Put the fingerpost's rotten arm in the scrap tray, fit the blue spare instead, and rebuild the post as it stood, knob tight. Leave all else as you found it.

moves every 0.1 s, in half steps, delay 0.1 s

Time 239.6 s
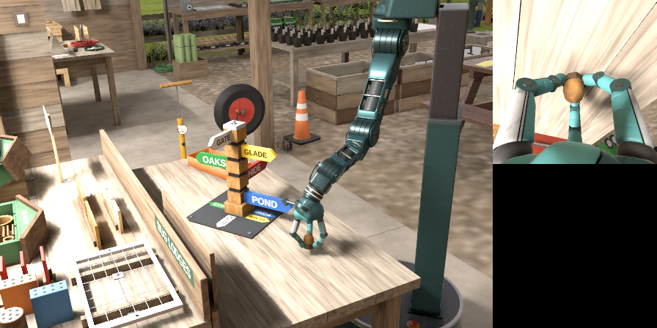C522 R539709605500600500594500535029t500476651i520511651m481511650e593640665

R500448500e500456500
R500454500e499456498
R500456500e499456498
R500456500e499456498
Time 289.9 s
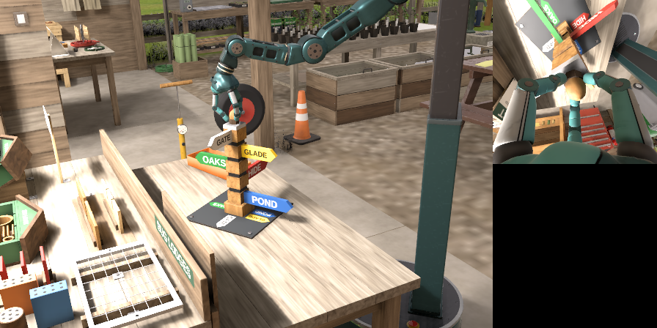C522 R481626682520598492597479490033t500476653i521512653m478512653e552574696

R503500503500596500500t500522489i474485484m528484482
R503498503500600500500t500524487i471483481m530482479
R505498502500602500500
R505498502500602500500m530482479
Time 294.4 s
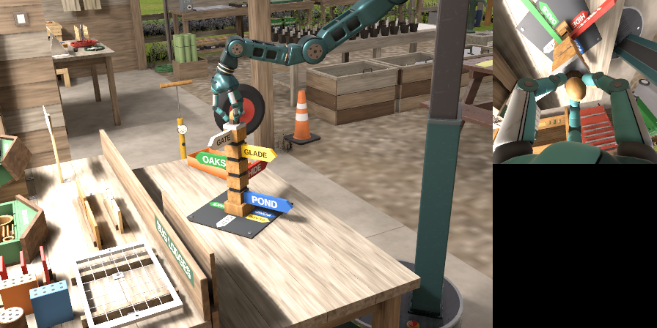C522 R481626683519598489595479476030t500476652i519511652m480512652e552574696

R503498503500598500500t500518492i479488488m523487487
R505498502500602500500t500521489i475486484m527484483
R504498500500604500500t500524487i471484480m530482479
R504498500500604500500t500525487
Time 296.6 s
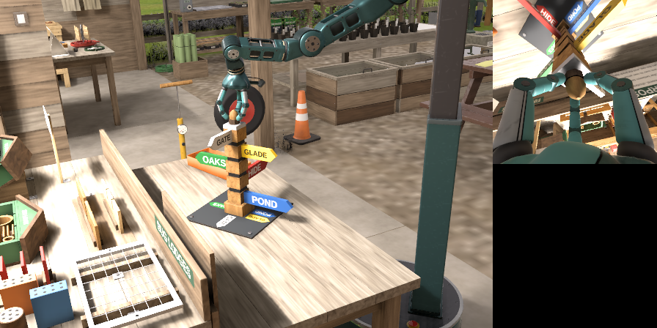C522 R482626683488598482471479407036t500474651i522513651m477513652e549568691

R497500499500398500500i502501501
R498502501500396500500
R497500499500396500500
R497500499500398500500
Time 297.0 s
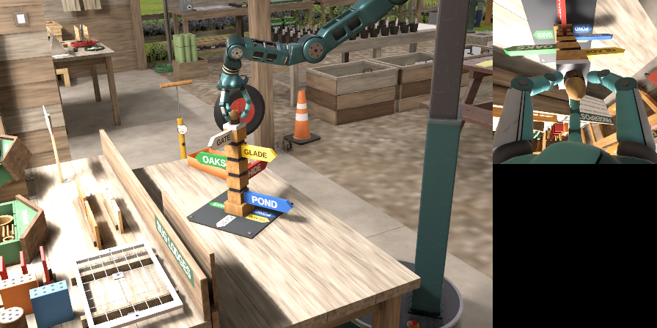C522 R481626683506598479553479418045t500469652i527516652m473515652e552573693

R497500499501398502500
R497500499501404502500
R499500498500418500500
R497500499498450501500
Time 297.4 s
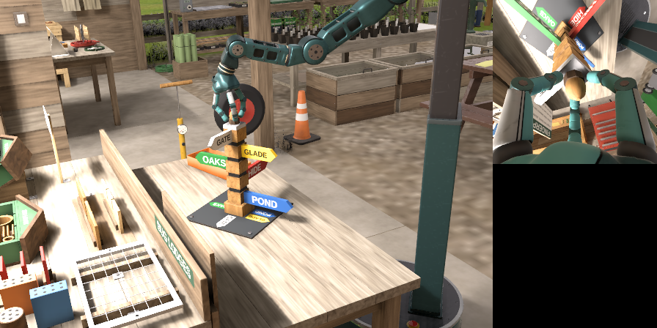C522 R481626683518598488593479468045t500469652i527516652m473515652e552574695

R498500501498482501500
R501500502
hold
Rt500502500i498499500m501499500
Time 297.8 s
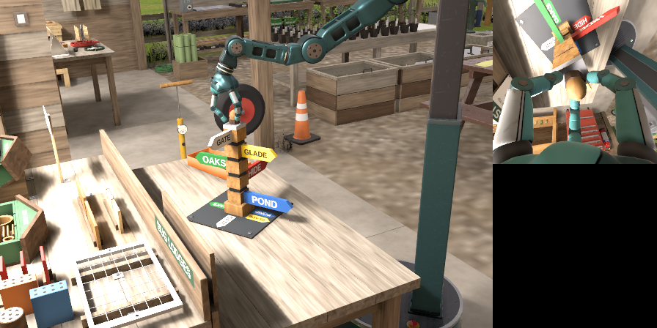C522 R481626682521598493598479498045t500469652i527515652m473515652e551573696

Rt500504500i496498500m506496500
Rt500504500m508496500
R500500500500502500500t500504500i496498500m503498500
R500500500500504500500t500504500i496498500
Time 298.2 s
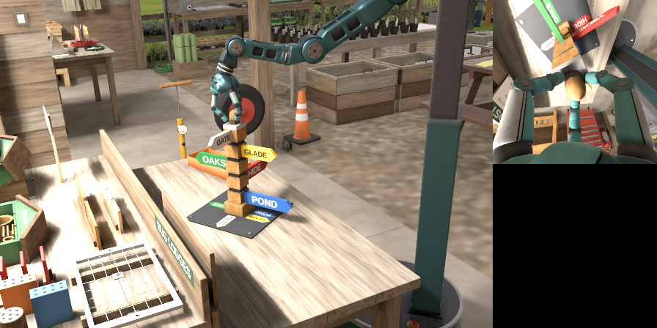C522 R481626682521598493598479498038t500473652i524514652m478513652e551573696

R501500502500504500500t500504500i496498500m499501500
R501500502500510500500t500504499i495497498m506496498
R501500502500538500500t500511495i485492493m517490493
R503500501502570499500t500517491i479488487m524486487
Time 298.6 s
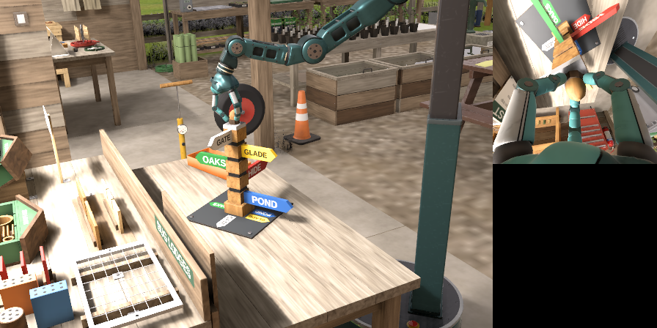C522 R481626683520598492598479493033t500476652i521512652m478513652e552574696

R503498503502590499500t500519490i477487486m526485485
R503498503500600500500i477487486m526485484
R503498501500604500500t500522488i474485483m530483480
R503498501500602500500t500525486i470483479m533481476
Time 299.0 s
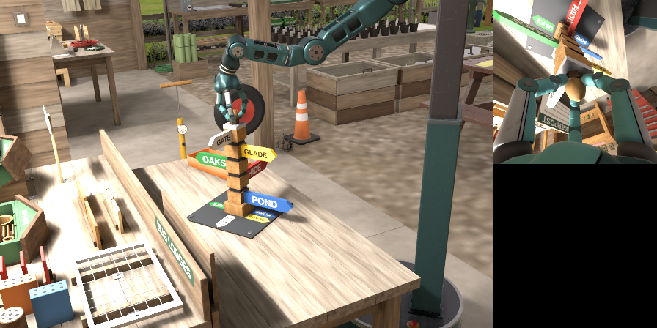C522 R481626683512598482575479437028t500478651i519511651m480512652e552574694

R503498501500602500500t500526485i469482477m535480474
R502498499500604500500i470482478
R502498499501604502500
R502498499501602502500t500526485
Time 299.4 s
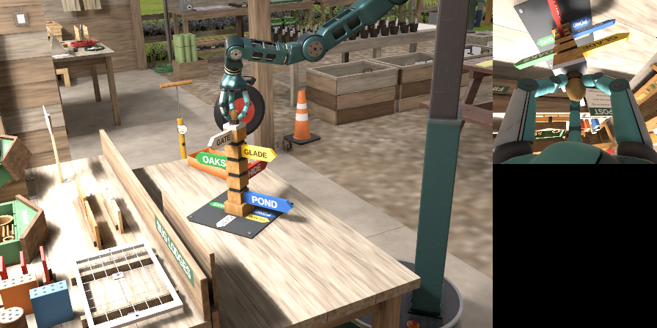C522 R482626683496598478509479403027t500478651i518510650m480512652e550570692

R502498499501596502500
R502498499500584500500
R500498500500550500500
R499498503501518502500m535479473
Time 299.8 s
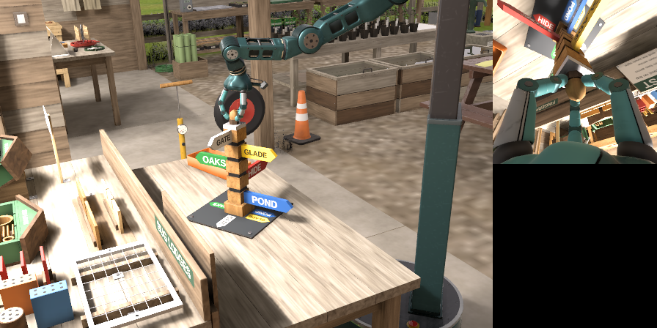C522 R482626682483598486444479420027t500478651i518510650m480512652e547563690

hold
hold
Rt500520490i476486486m528483482
R499498503501498502500t500507497i491495496m510494495
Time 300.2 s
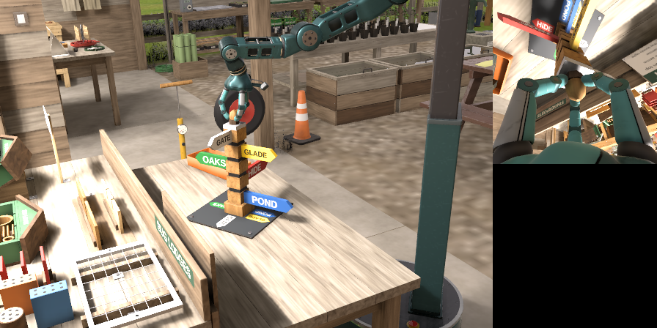C522 R482626682482598487438479424027t500478651i518510650m480512652e546562690

R499498503501496502500t500499500i501500500m499500500
R499498503501490502500t500499500
R497498503501460502500t500498500i501501500m499501500
R496500501502428499500t500498500i501500500m499501500
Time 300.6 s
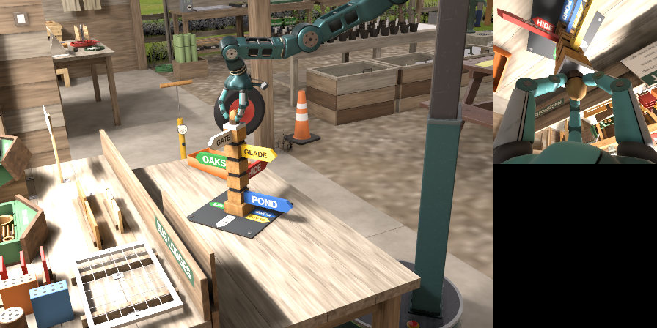C522 R482626683483598486444479420032t500476651i521512651m478513652e546563691

R496502501506410498500t500496500i503502500m495503500
R496502500509400496500t500494500i505503500
R497504499514398497500t500495501i506503501
R497504497516398498500i504502501
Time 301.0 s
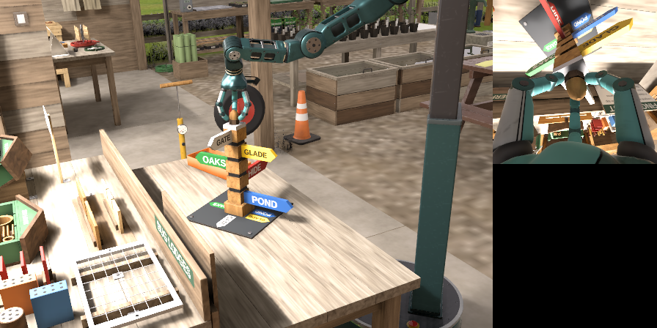C522 R482626683494598483499483402040t500472651i523514651m475515652e549568690

R500506496518396502500
R500504496517396504500
R502504499514396508500
R502502499509398507500
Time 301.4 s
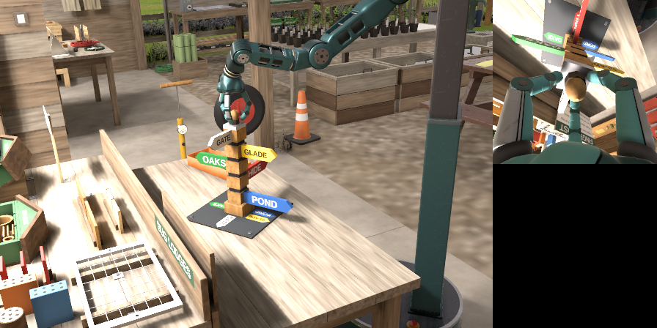C522 R481627682503600496576496435046t500469652i527516652m473516652e555577689

R503502501504406505500
R499502503501418502500
R499502503501450502500
R499500503500482500500
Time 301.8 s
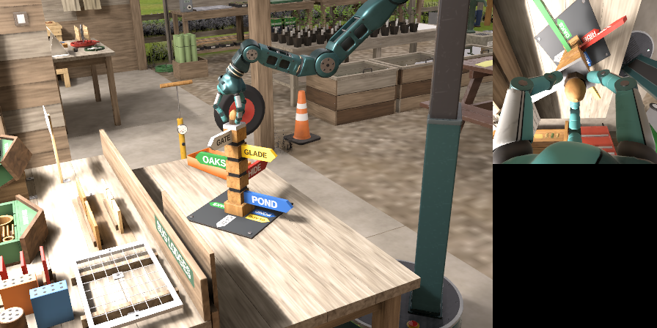C522 R481628682500600501600500494046t500469652i527516652m473516652e561585694

hold
hold
R502500499t500502500i498499500m502499500
Rt500508500i493496500m507496500
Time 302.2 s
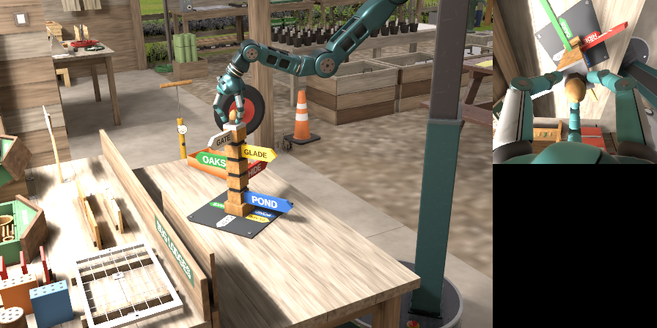C522 R481628682500600500600500498046t500469652i527516652m473516652e562586695

R502500499500502500500t500511500i490494500m510494500
R500500500500504500500t500507498i491495497m510494497
R500500500500504500500t500515493i479488489m522488488
R500502500500508500500t500524486i469482478m532482477
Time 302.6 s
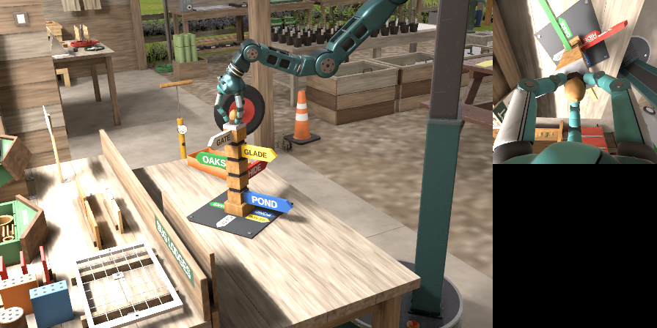C522 R482628682500600500600500496033t500476652i521512652m478513653e562586694

R498500501500528500500i470483480m531482479
R498498501500550500500t500524486i469482478m532482477
R498498501500564500500t500527485i467481476m534480475
R499498503501570502500
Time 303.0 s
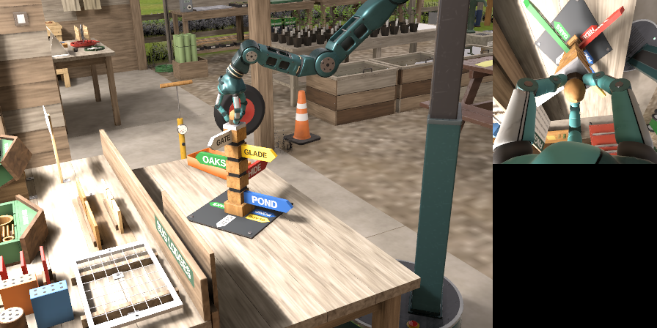C522 R482628682501600500596499470030t500478651i520511651m479512651e561585693

R499498503503572501500
R499498503502572499500t500526485
R499498503500574500500
R499498503500574500500
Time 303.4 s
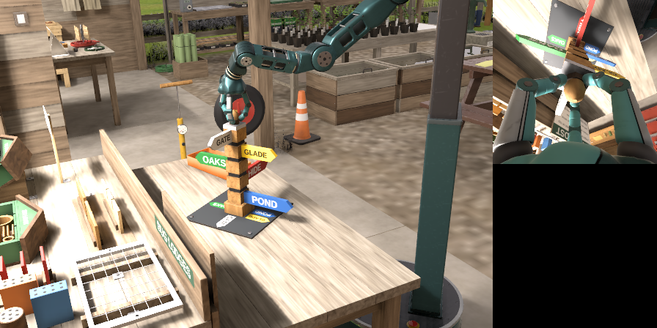C522 R482628682500600500568500427029t500477651i520511651m480512651e557579688

R499498503500570500500
R500496504500562500500
R500496504500538500500
hold
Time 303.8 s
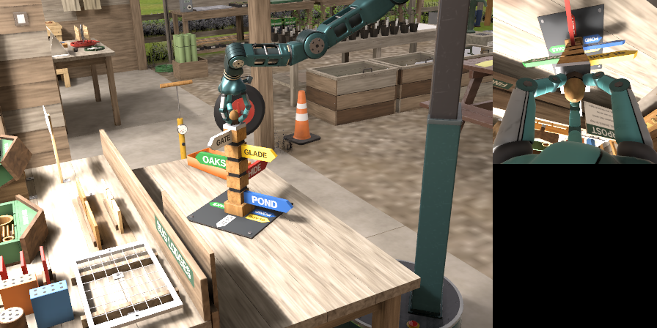C522 R482628682500600500529500404029t500477651i520511651m480511651e550567685

R502496506500506500500
hold
Rt500521490i474484484m526484484
Rt500507497i490494496m510494496
Rt500499500i499500500m499500500
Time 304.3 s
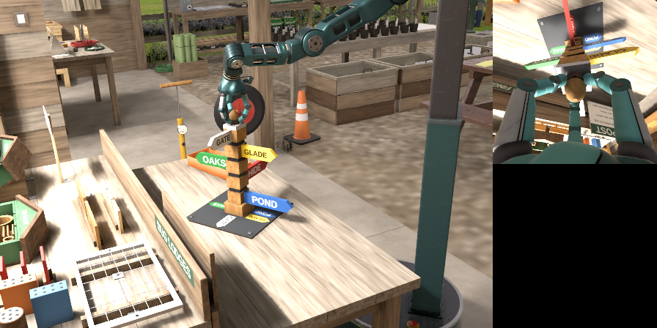C522 R481628682500600500527500404030t500478651i521512651m480511651e549565685

R503498503t500498500i500500499
Rt500497500i500500499m499501499
Rt500497500i501500499m499500499
Rt500494500i505503500m496502499
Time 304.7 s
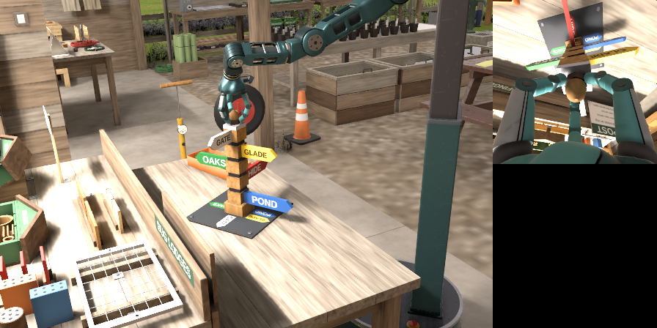C522 R482628683500600500525500403035t500476651i523513651m477513652e549565685

Rt500488501i512507501m489506500
Rt500483501i515509501m484509500
Rt500485501i513507501m487508501
hold
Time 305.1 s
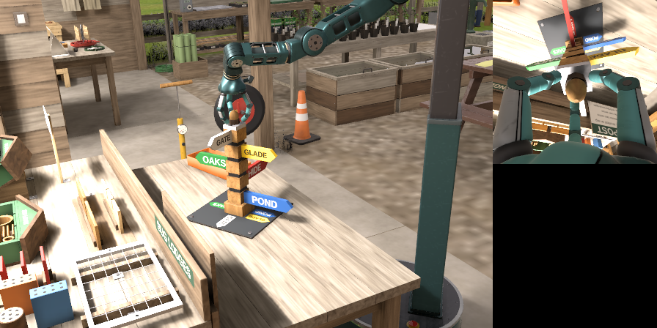C522 R482628683500600500525500403057t500464652i532519652m468519652e549565685

hold
hold
hold
R500496500
R500478500500498500500
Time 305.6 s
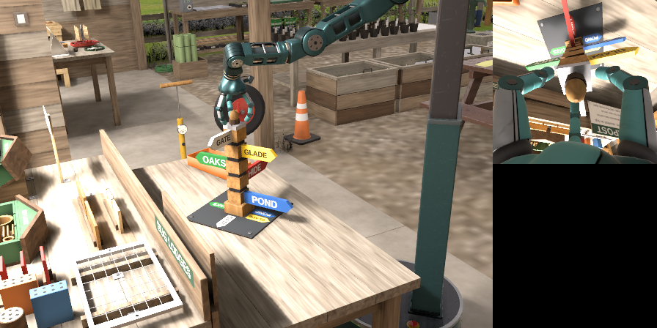C522 R482628683500600500525500403075t500455652i539523652m460523652e549565685

R500456500500496500500
R504434500500492500500
R510418503499488503500
R516426503497488510500
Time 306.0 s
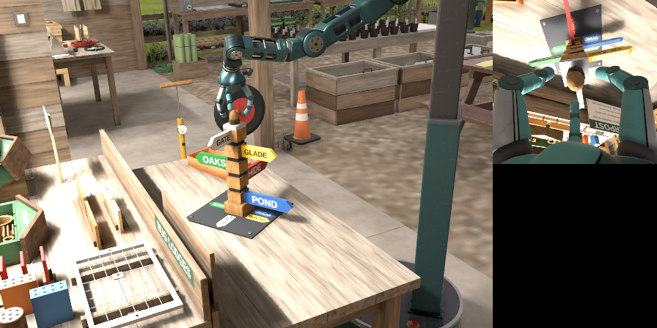C522 R482619683500600500529500404075t500455652i539523652m460523652e550566685

R526444505497488516500
R536458505497488520500
R546466508498490522500
R557474510498492524500
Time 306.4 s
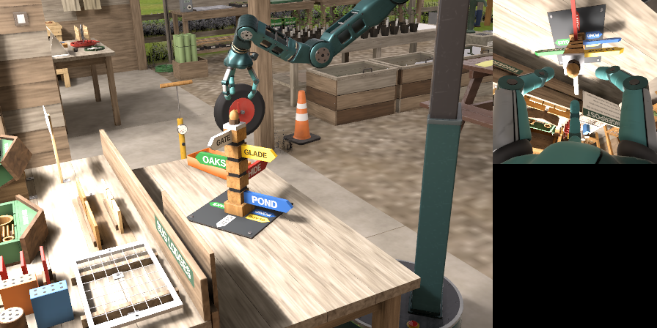C522 R487605683489599498537502407075t500455652i539523652m460523652e556577686

R569480512497494527500
R582484514495498527500
R592486516495500526500
R598488516497500525500
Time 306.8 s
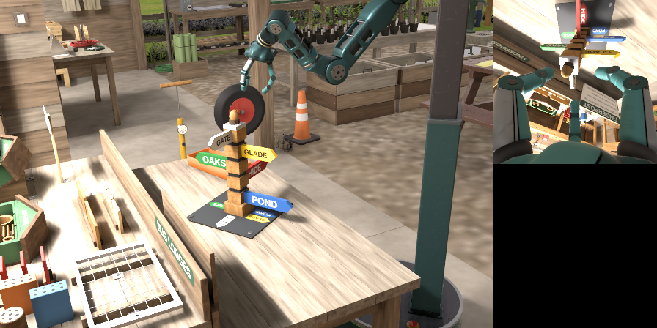C522 R501600686469595495540508409075t500455652i539523652m460523652e571593689

R596490517496500523500
R576492514496500519500
R551494511498500511500
R525498503500500504500
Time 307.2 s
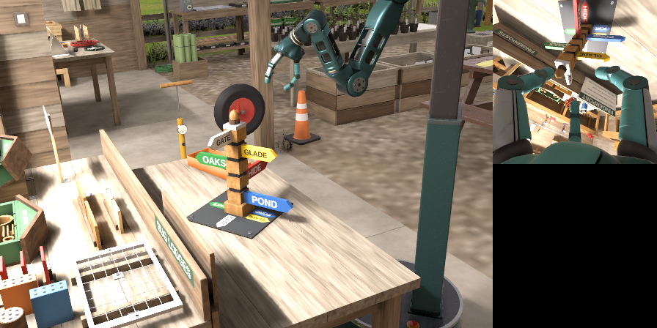C522 R519598689454589492539512409075t500455652i539523652m460523652e588604692

hold
hold
hold
hold
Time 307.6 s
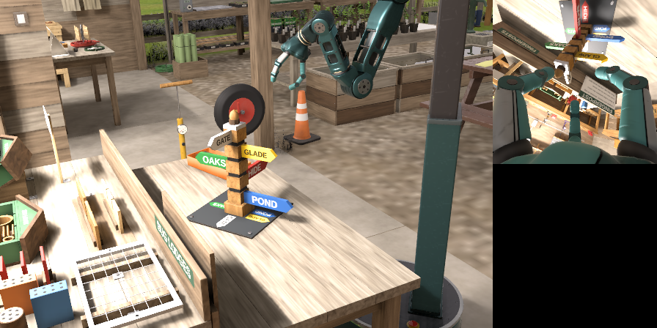C522 R523598690451587491538513409075t500455652i539523652m460523652e591605693

hold
hold
hold
hold
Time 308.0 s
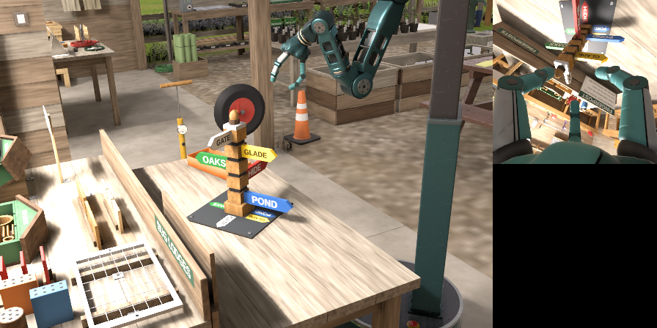C522 R524598690451587491538513409075t500455652i539523652m460523652e591605693

hold
hold
hold
hold
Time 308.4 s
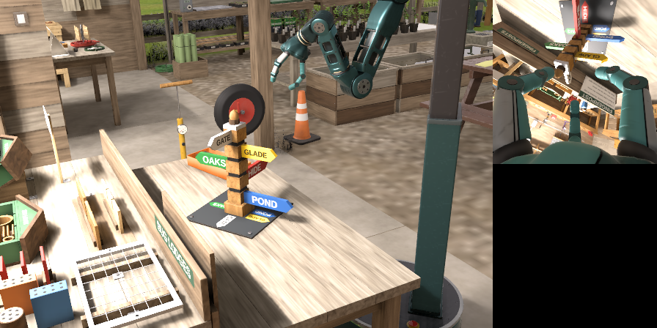C522 R523598690451587491538513409075t500455652i539523652m460523652e591605693

hold
hold
hold
hold
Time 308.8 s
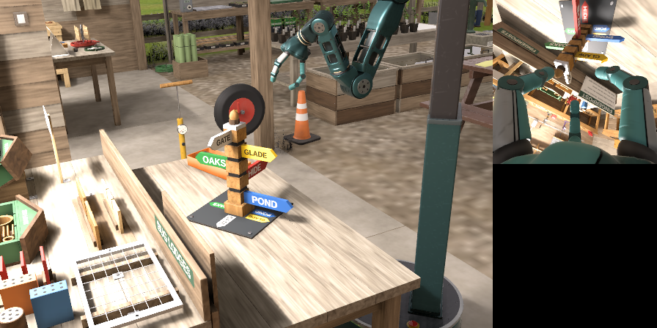C522 R523598690451587491538513409075t500455652i539523652m460523652e591605693

done
